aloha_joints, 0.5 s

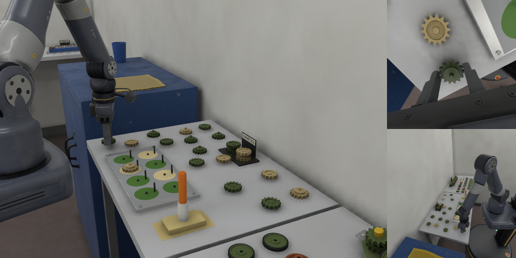R joints -27 43 109 0 28 59, 377 166 830, 0 0 -100, -53 -85 0, 42. Torso joints 523. Base. Camera -113 -849 1275, 59 72 -36, 77 -64 -1
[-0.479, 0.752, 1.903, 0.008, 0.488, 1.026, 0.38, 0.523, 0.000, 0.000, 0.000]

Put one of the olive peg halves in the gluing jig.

[-0.215, 0.594, 2.066, -0.004, 0.483, 0.723, 0.29, 0.524, 0.000, 0.000, 0.000]
